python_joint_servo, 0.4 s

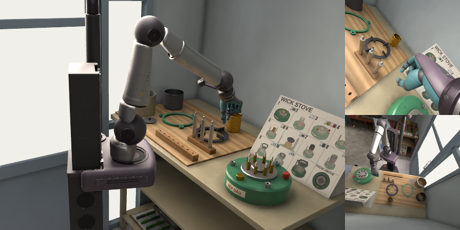R joints 16 9 25 113 42 32 -69, 483 146 198, 4 6 -100, 70 71 7, 10, tips 15 28 124, 16 63 125, 6 43 73, -10 40 65, -22 39 59. Torso joints 616. Base. Camera -98 -1204 776, 23 90 -37, 97 -22 6
arm.servo_j([0.281, 0.157, 0.435, 1.979, 0.735, 0.561, -1.205])
arm.gripper.move(0.010)
arm.move_thumb(0.015, 0.028, 0.124)
arm.move_index(0.016, 0.063, 0.125)
arm.move_middle(0.006, 0.043, 0.073)
arm.move_ring(-0.010, 0.040, 0.065)
arm.move_little(-0.022, 0.039, 0.059)
torso.move(0.616)
base.move(0.000, 0.000, 0.000)

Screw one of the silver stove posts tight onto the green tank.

arm.servo_j([0.137, 0.177, 0.492, 2.008, 0.627, 0.471, -1.063])
arm.gripper.move(0.015)
arm.move_thumb(0.015, 0.025, 0.124)
arm.move_index(0.015, 0.068, 0.125)
arm.move_middle(0.006, 0.044, 0.074)
arm.move_ring(-0.010, 0.040, 0.066)
arm.move_little(-0.021, 0.039, 0.059)
